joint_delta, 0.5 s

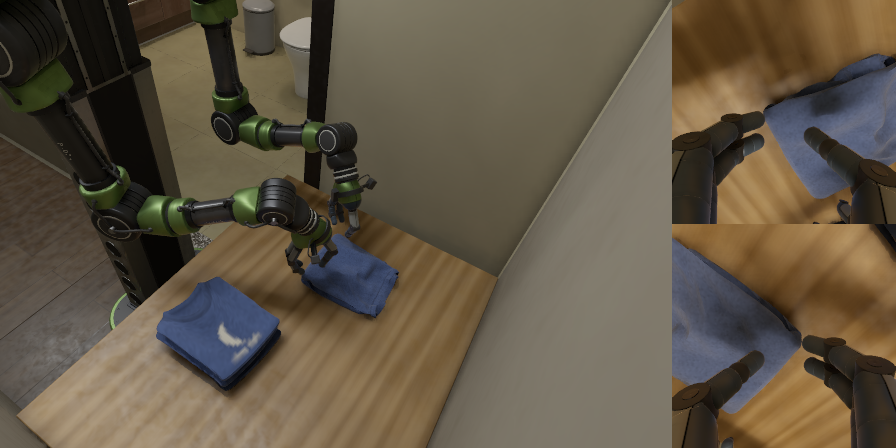R joints -24 6 106 15 -72 161, 510 6 84, 2 4 -100, -71 -70 -4, 35, tips 0 -27 146, 12 25 147, -12 26 147. L joints -3 -1 115 19 -75 154, 509 160 85, 3 -3 -100, 86 -51 4, 36, tips 0 27 145, 12 -26 147, -12 -26 146. Torso joints 637. Base. Camera 820 -537 903, -29 62 -73, 85 51 9

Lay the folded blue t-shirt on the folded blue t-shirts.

R488474509493531503501t500500500i500500499m500500500 L496469508498534496501t500500500i500500500m500500500 B500500500
